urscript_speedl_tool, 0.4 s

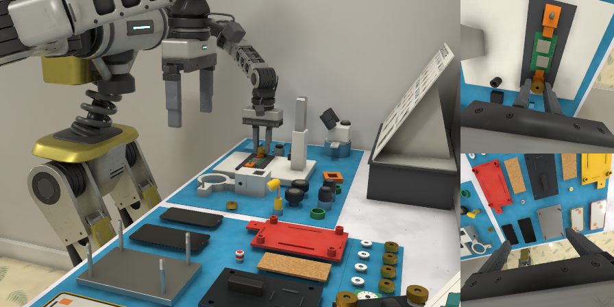R -63 174 796, 0 100 0, -36 0 -93, 110. L 99 414 1398, 0 100 0, -92 0 39, 25. Base. Camera 1211, 0 30 96, 100 -1 0

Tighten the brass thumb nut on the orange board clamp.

speedl(in_tool([0.000, 0.000, 0.000, 0.00, 0.00, 0.00]), a=5) # right
rq_move(0) # right
speedl(in_tool([-0.001, -0.002, 0.000, 0.00, 0.01, 2.22]), a=5) # left
rq_move(209) # left
set_base([0.000, 0.000, 0.000])
